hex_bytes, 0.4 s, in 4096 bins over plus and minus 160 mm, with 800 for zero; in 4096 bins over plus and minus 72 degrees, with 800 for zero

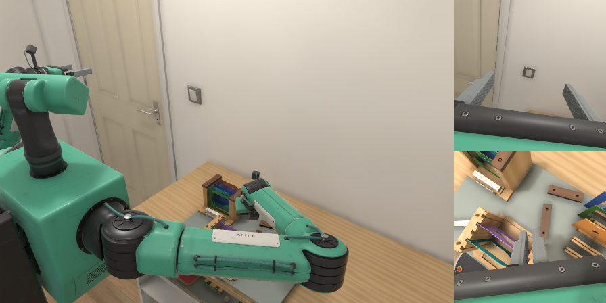R 70 829 965, -4 87 49, 100 1 8, 8. L -545 382 1257, 58 7 81, 81 -5 -58, 110. Base. Camera 1009, -1 50 86, 100 1 0

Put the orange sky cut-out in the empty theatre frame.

7CBA0B827645802AFDEB0800800800800800800000800800800
